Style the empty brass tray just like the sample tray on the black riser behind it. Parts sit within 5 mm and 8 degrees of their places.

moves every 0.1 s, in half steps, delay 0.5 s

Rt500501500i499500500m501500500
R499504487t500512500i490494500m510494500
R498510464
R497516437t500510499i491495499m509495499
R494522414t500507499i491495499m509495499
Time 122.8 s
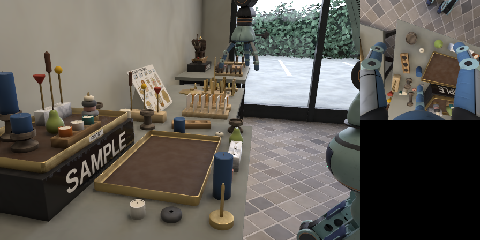C517 R561532546500600500452500412142t500418647i571541647m429541647e629441499

R494524401t500506500i490495500m510495500
R493526396t500506500i490494500m510494500
R493526396t500506500i489494500m511494500
R493528396t500507500i490494500m510494500
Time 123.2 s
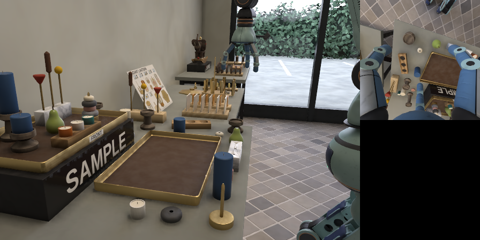C517 R561533541500600500452500412125t500429647i561535647m439535647e630440498

R493528396t500508500i490494500m510494500
R492528396t500508500i490494500m510494500
R490528395t500509500i490494500m510494500
R486528398t500509500i490494500m510494500
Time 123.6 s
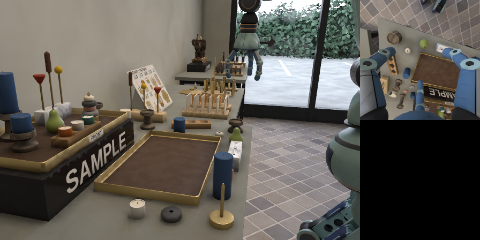C517 R560539519500600501452501412103t500437647i550529647m450529647e634439494

R483528396t500511500i490494500m510494500
R480528397t500512500i489494500m511494500
R477528398t500512500i489494500m511494500
R476528397t500512500i489494500m511494500
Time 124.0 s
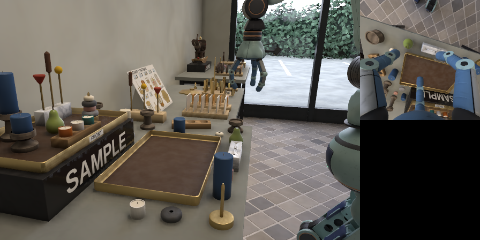C517 R558544497500600501452501412078t500447646i538522647m462522647e634439492

R470528399t500512500i491495500m509495500
R467528402t500512500i495497500m505497500
R465530401t500512500i497498500m503498500
R464528403498500499500t500503499i494496498m506496498
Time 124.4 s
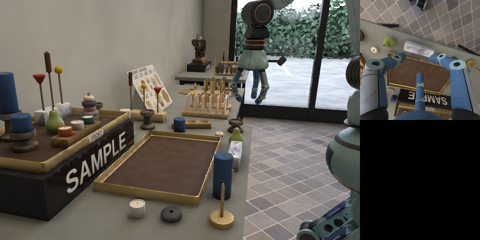C517 R555550475500600501452501412050t500460647i526515647m474515647e627440489

R461528402t500509496i485491492m515491492
R455528404t500504499i495497498m505497498
R454530405t500510497i492495495m508495495
R454528405t500499502i508505504m492505504
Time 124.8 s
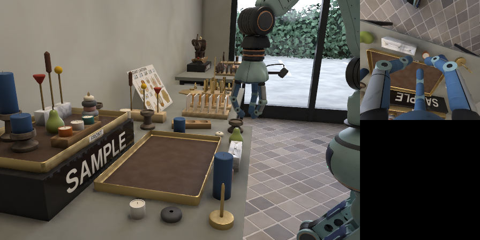C517 R549556453500600501452501412026t500476647i516510647m484510647e616444482

R454528405
R454528407
R454528407
R457526413
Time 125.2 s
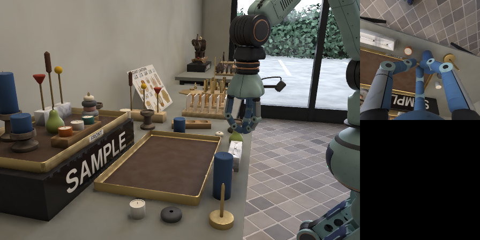C517 R540562432501600501453502412006t500484645i508504643m492504643e604452471

R465522426
R474516445
R483510469
R492504488
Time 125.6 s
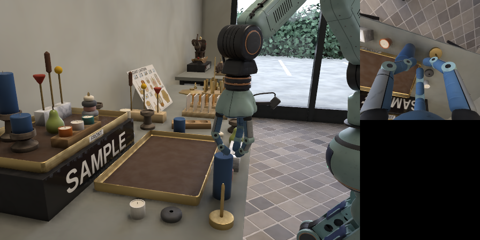C517 R530569412501600501452502412017t500483646i514508646m486508646e593464457

hold
hold
hold
R499504502
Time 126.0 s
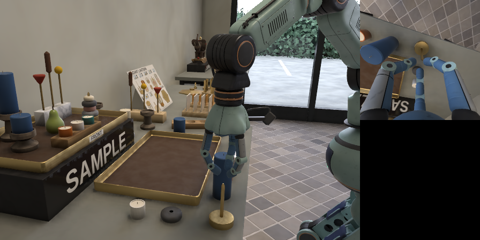C517 R524573397501600501453501412018t500483646i515509647m485509647e587476446

R501518503
R501532503
R501542503
R502544501
R500538500
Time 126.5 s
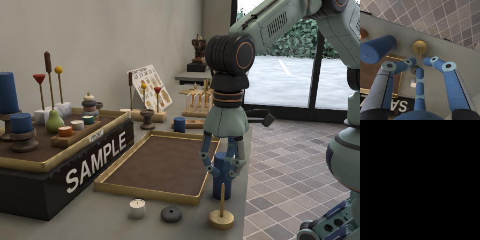C517 R523573396501600500452501412018t500483646i515509647m485509647e586478445

R500528500
R500514500499500502500
hold
hold
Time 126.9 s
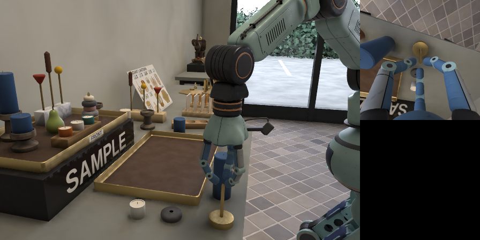C517 R523579397501600501452501412018t500483646i515509647m485509647e585480445

Rt500504500i496498500m504498500
hold
Rt500504500i496497500m504497500
Rt500504500i496497500m504497500
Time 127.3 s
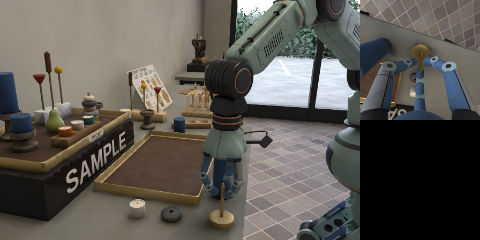C517 R523585397500600500452500412018t500483646i515509647m485509647e584482444

Rt500504500i496497500m504497500
Rt500504501i495497500m505498500
Rt500504500i499500499m501500499
Rt500505500
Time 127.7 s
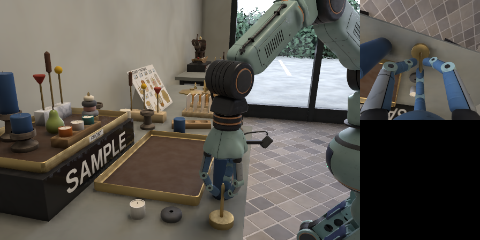C517 R523585397500600500453500412013t500485646i513507647m487507647e584482444

Rt500507496i488493493m512493493
Rt500514491i478487486m522487486
Rt500519486i471484478m529484478
Ri472485479m528486479
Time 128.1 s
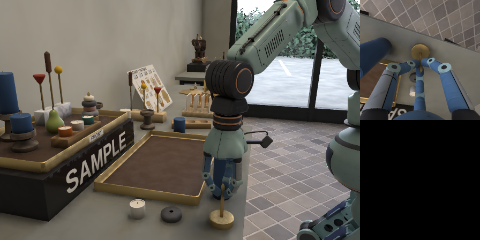C517 R523585397500600500453500412005t500490647i510505648m490505648e584482444

hold
Rt500518488m527487480
hold
R500494500
R497476501
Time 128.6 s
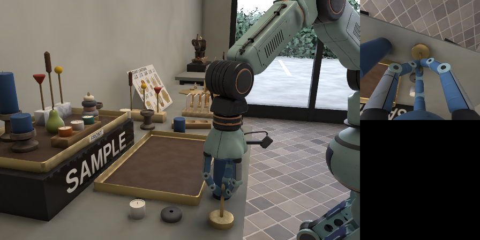C517 R523585397500600500452500412001t500493646i509504647m492503646e584482444

R494452508
R477436531
R460436556m528488480
R444452576
R438474586
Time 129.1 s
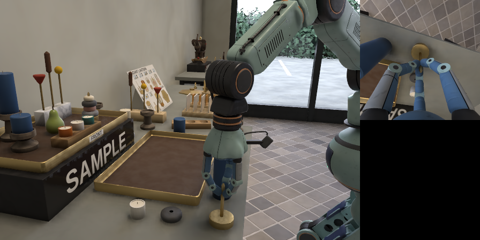C517 R523585397500600500453500412001t500493645i509504647m492503646e584482444

R435490587
R434496589
R437498592
R439498593
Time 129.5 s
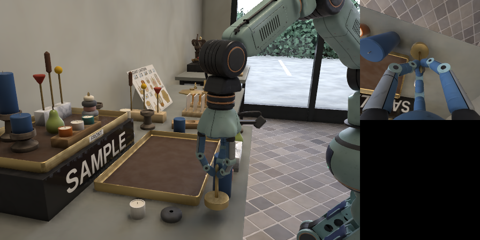C517 R518574403500600500452500412001t500493645i509504647m492503646e585478449

R447498595
R455498601
R466496605m528489480
R480498605t500514491i475487480m524487480
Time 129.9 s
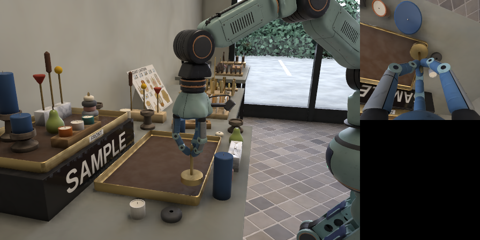C517 R505571422500600500453500412001t500493645i509504647m492503646e579481458

R493504609m524486480
R506504610t500497504i497499501m502498501
R519500609
R530500605t500500503
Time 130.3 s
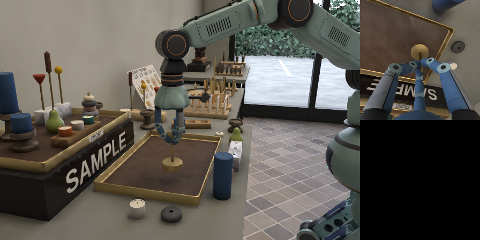C517 R493570443500600500453500412000t500497643i506502646m494502646e573486467

R537500604t500505498i487494493m512494493
R540500603t500513492i478488485m522488485
R525498566t500505497i488494493m512494493
R509498524t500502499i492496495m508495496
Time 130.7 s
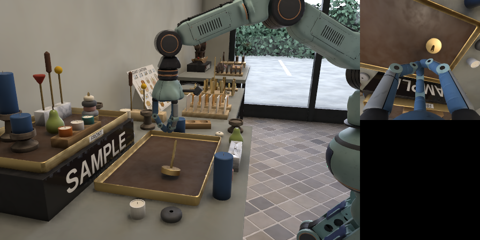C517 R491571467500600500453500412000t500496644i507503647m493504647e573483478

Rt500501499i493496496m507496496
R500500500500500500500
R500500500i492497496
R500500496t500502499i493497496m507497496
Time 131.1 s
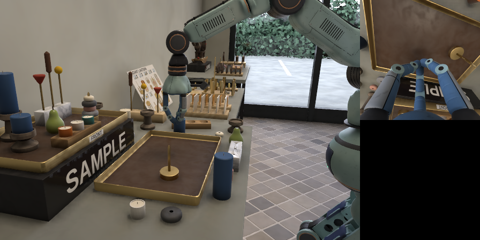C517 R498571490500600500452500412000t500496646i507504648m493504648e578475490

R496500474t500498499i497500497m502500497
R491500450t500491500i504504498m495504498
R488502424t500487501i508506499m491506499
R484502408
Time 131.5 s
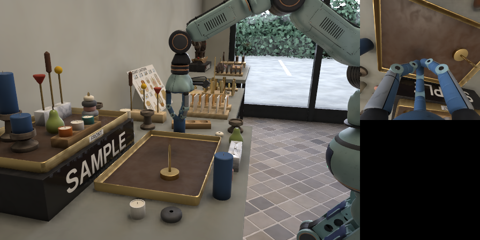C517 R499570493500600500453500412000t500494646i507504648m493504648e579474491

R484502399501500498500
R484502397t500499500m498501500
R485504399i501500500
R486502408500500500500
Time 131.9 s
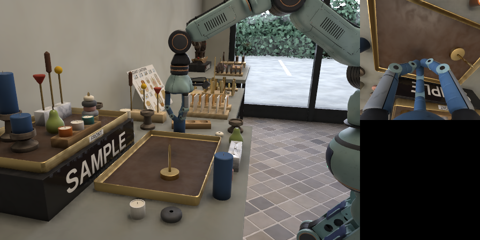C517 R498570487500600500453500412002t500492645i508505647m492505647e579474489

R489500427t500501500m500499500
R491500452
R495500476
hold
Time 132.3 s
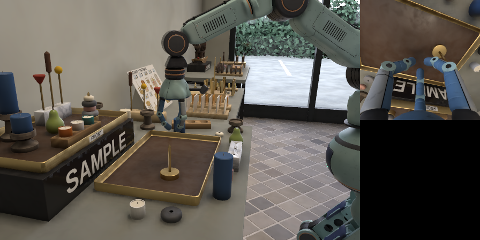C517 R495571466501600501452501412021t500481647i515510647m484510647e576479479

hold
hold
hold
R498518504
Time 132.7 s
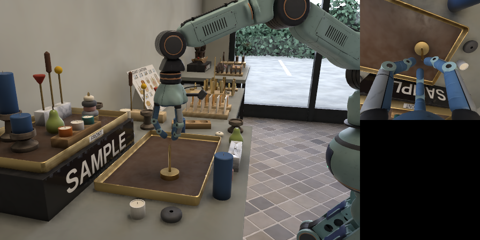C517 R493571450501600501452501412020t500482647i516509647m484509647e573485470

R498536504
R498544504
R499544502
R500538500
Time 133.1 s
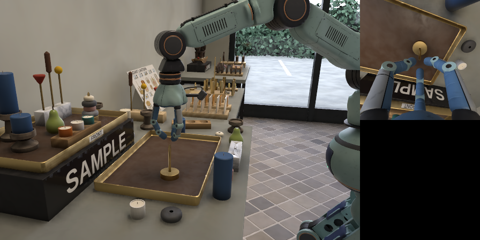C517 R492571449501600501452501412020t500482647i516509647m484509647e573485470

R501528498
R500514500
hold
R500500500
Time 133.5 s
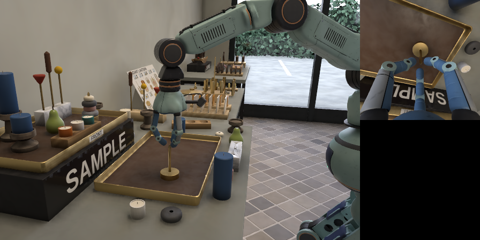C517 R492577450501600501452501412020t500482647i516509647m484509647e572488470

hold
Rt500505500i495497500m504498500
hold
Rt500505500i495497499m504497500
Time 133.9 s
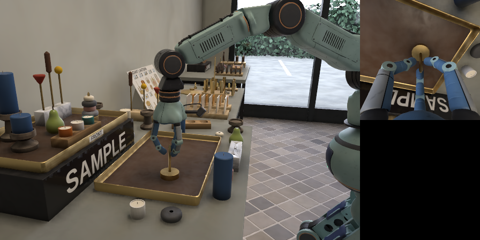C517 R492583450501600501452501412020t500482647i516509647m484509647e570490470

Rt500505500i494496499m505497500
Rt500505500
Rt500505500i500499500m505497500
Rt500505500i500500499m500500499
Rt500503498i493496496m507497496
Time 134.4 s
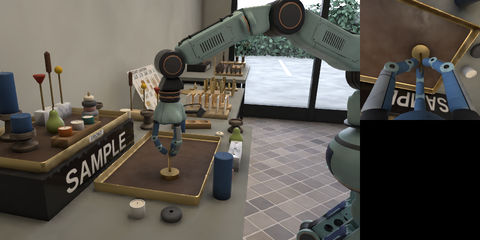C517 R492583450501600501452501412012t500487647i512507647m487507647e570490470

Rt500510494i483491490m516491490
Rt500514491i478488486m521488486
Rm521488486
Rm521489486
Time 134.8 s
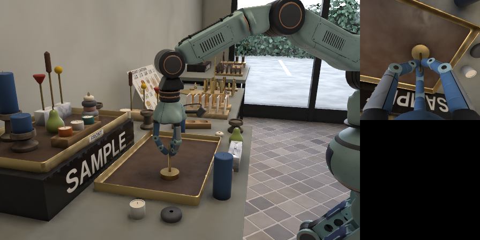C517 R492583450501600501452501412005t500492647i510506647m490506648e571490470

Rt500514491m522489485
Ri478490486
Rt500515491m523489485
R500496500t500515491i477490485m524489484
R500478504t500515490i477490484m524488483
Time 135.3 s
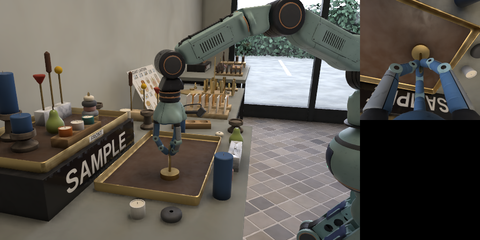C517 R492583450501600501452501412001t500493646i508503646m490504647e570490470

R504460515t500516489i475489482m526488481
R511454544t500518488i473488480m528486479
R520460574t500514491i476487481m524488482
R525478592
R525490596t500498503i498498501m502498501
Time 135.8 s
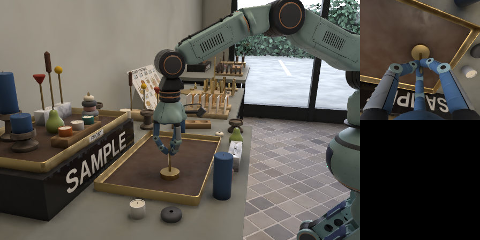C517 R492583450501600501452501412001t500494645i508503646m490504647e571490470

R526492599
R525492601t500497502i498498499m502499499
R526494599t500508496i485491491m515492491
R526494599t500516490i475486481m525487482
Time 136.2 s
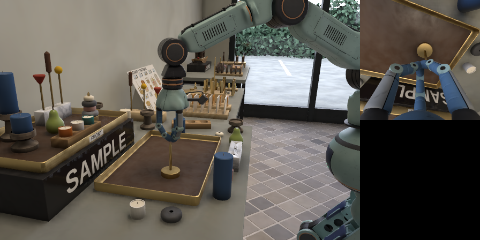C517 R494575459500600500453501412000t500498643i505505645m494504645e574482475

R517494565t500510495i484491490m516492490
R507498525t500502499i493496496m506497497
Rt500501499i495497497m505498497
R498500499500500500500t500501499m505498497
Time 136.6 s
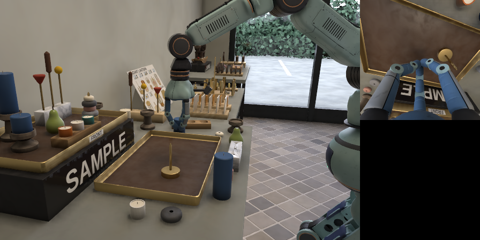C517 R500573480501600500453500412000t500495646i508504648m491504648e579474486

R498500486500498500500t500497500i499500498m501500498
R491498465500496500500t500481502i513508501m487508501
R484498438500490500500t500469501i526516500m476515500
R478498416500486500500t500469500i529517500m472517500
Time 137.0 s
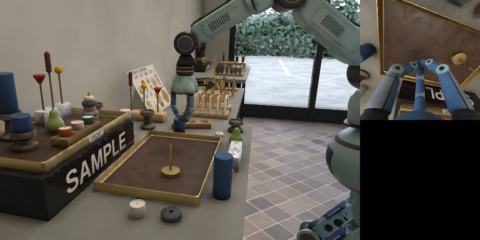C517 R503572494501600500452500412000t500495646i506504647m493504647e581471492

R476498406500482500500t500480499m480512499
R475498399500480500500i510505499m489506499
R475498399500480500500
R475498404500482500500m499500500
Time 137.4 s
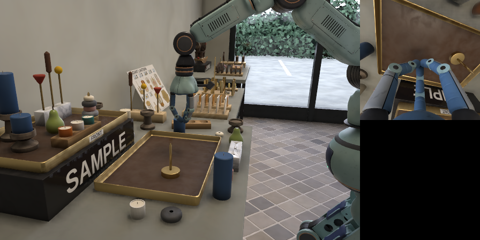C517 R503572491501600500454500411006t500489646i509506647m491506647e581472490

R479498419500484500500
R485498441499490502500
R491500465499496502500
R497500488
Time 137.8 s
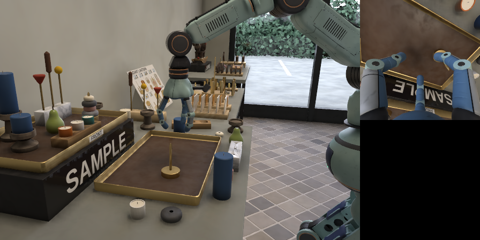C517 R498571472501600501465501406068t500458647i536522647m464521647e577476481

hold
hold
hold
R499518502
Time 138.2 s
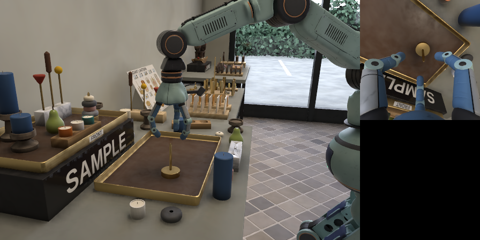C517 R493571454501600501476501403070t500457646i537522647m463522647e574483472

R499540502498498499500
R497560501
R498568499
R500574500
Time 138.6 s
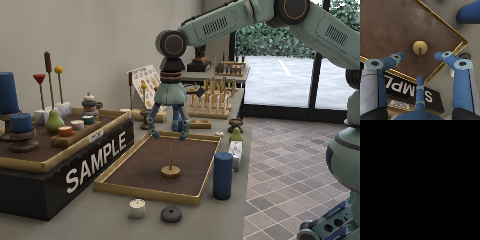C517 R493571452500600501477501403070t500457646i537522647m463522647e574484471

R500574500
R500566500
R500554500
R502540501
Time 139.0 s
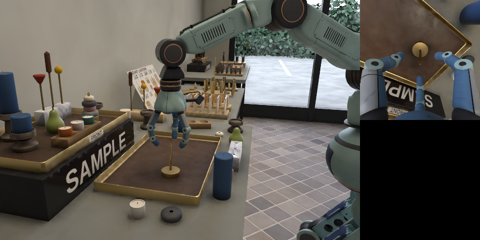C517 R493578453501600500477500403070t500457646i537522647m463522647e572487471

R500528500
R500514500
hold
hold
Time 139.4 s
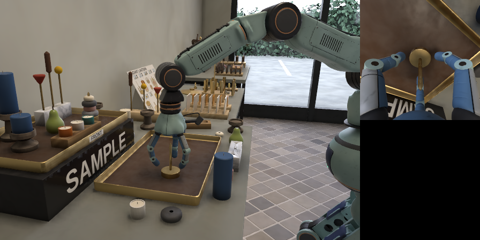C517 R493594452501600500477500403070t500457646i537522647m463522647e568494471

hold
Rt500505500i495497500m504497500
hold
Rt500505500m504497500
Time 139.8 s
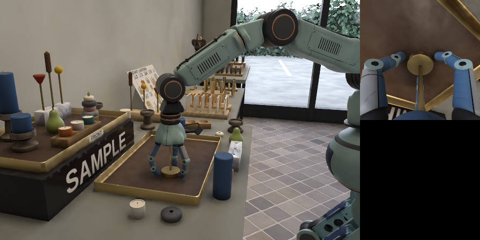C517 R493600452501600500477500403070t500457646i537522647m463522647e567498470

Rt500505500i495497500m504497500
Rt500505500i495497500m505498500
Rt500505500i495497500m505498500
Rt500505500i499499500m501500500
Rt500504499i493496498m506496498
